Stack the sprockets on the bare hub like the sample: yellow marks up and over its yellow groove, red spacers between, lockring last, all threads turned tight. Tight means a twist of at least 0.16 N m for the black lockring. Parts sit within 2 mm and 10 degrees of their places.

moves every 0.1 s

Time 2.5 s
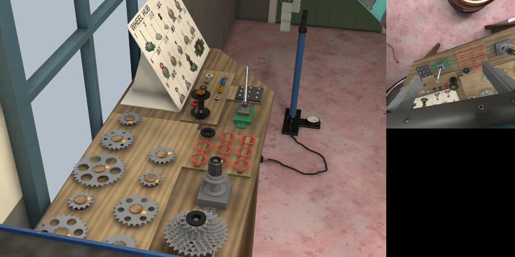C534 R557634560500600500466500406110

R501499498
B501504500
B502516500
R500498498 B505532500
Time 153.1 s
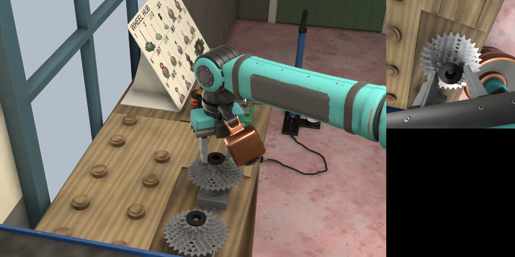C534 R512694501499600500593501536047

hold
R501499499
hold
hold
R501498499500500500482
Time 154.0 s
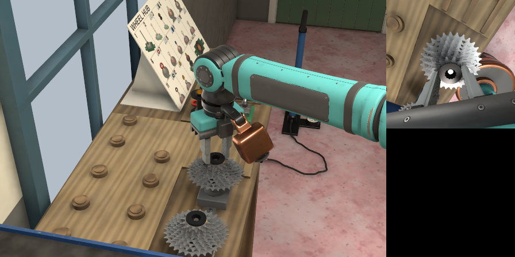C534 R512694501500600500589500545040

R501499499500534500500
R501499499500554500500
R501499499500563500500
R501499499500565500500
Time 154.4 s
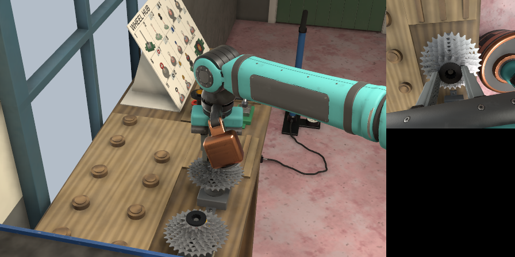C534 R512694501500600500598500482040

R501499499500565500500
R501499499500565500500
R501499499500566500500
R501499499500566500500
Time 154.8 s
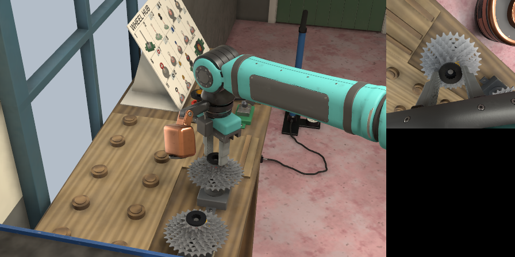C534 R512694501500600500553500415040

R501499499500565500500
R501499499500565500500
R501499499500565500500
R501499499500566500500
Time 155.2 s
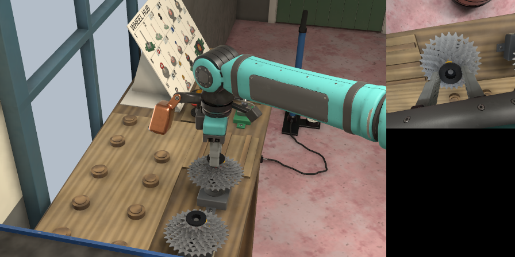C534 R512694501500600500475500403040

R501499499500565501500
R501499499500565501500
R501499499500565501500
R501499498500566500500
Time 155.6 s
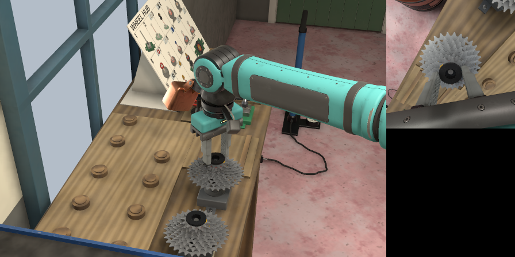C534 R512694502500600500412500453040

R501499498500566500500
R501499498500565500500
R501499498499565500500
R501499498500565500500
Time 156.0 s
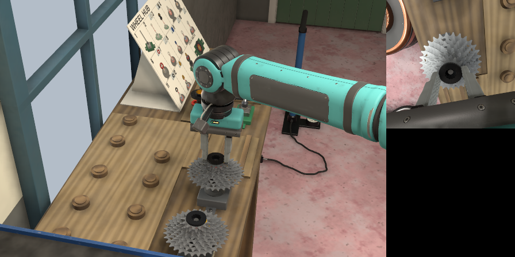C534 R512694502500600500405500533040

R501499498500566500500
R501499498500565500500
R501499499500565501500
R501499499500565501500
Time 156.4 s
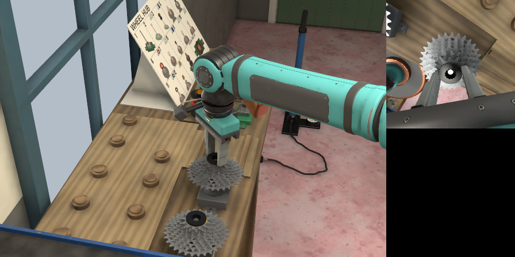C534 R512694501500600500450500587040

R501499499500566500500
R501499499500566500500
R500499499500565500500
R500499499500553500500
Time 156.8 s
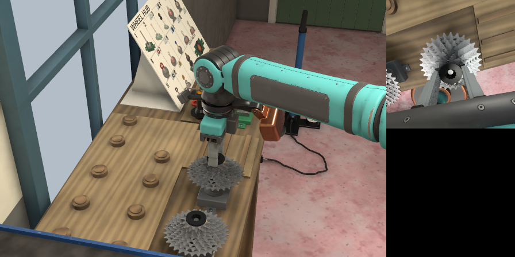C534 R512694501500600501539499592040

R500499499500531500500
hold
hold
hold
R501499499500500500510
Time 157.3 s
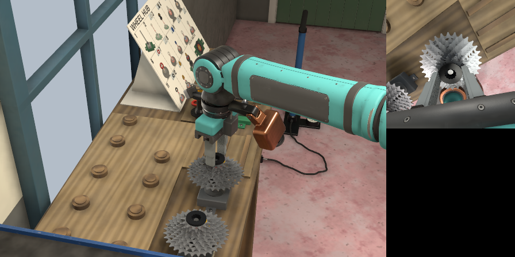C534 R512694501500600500555500584040

R501499499500500500507
hold
hold
R501498499500496500500
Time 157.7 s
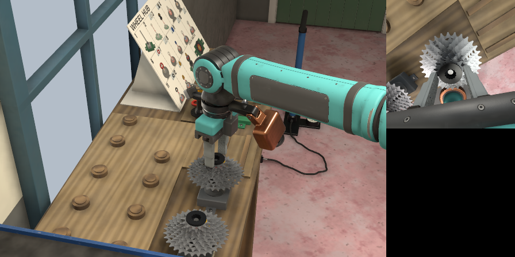C534 R512695501500600500555500584047

R500498499500477500500
R500498499500455500500
R500499499500440500500
R501499499500435500500
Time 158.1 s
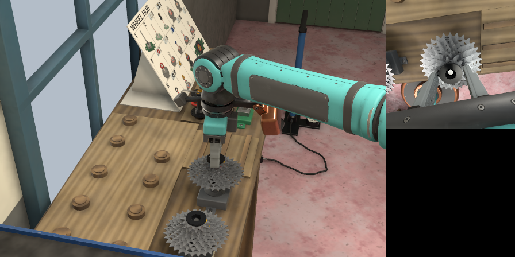C534 R512694501500600500503500600047

R501499499500435500500
R501499499500434500500
R501499499501435500500
R501499499501435500500
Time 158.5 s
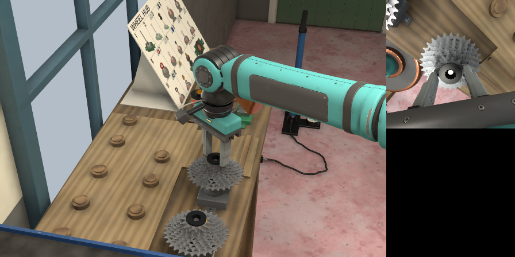C534 R512694501500600500429500570047

R501499499501435500500
R501499499500434500500
R501499499500434500500
R501498499500435501500
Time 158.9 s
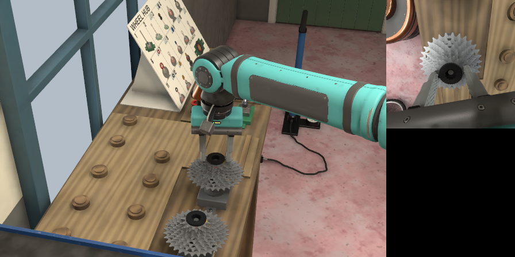C534 R512694501500600500400501495047

R501498499500435501500
R501498499500435500500
R500499499500435500500
R500499499500435500500
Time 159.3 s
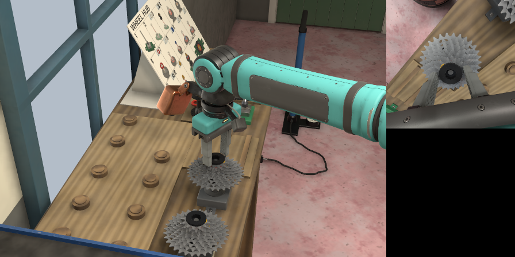C534 R512694501500600500435500424047

R501499499500435500500
R501499499500435500500
R501499499500435500500
R501499499500434500500
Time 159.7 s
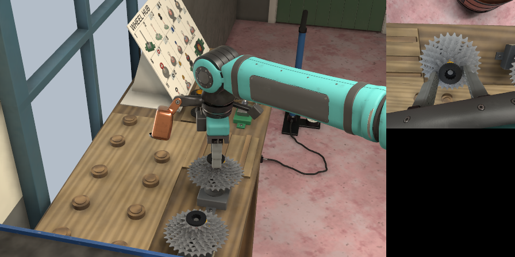C534 R512694501500600501512501401047

R501499499500434500500
R501499499500435500500
R500499500499435500500
R500498500500435500500
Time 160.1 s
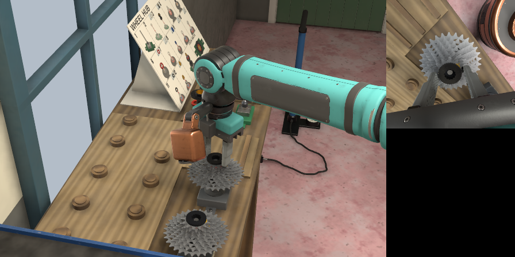C534 R512694501500600500581500441047

R500498500500435500500
R501499499500435500500
R501499499500435499500
R501499499500438499500
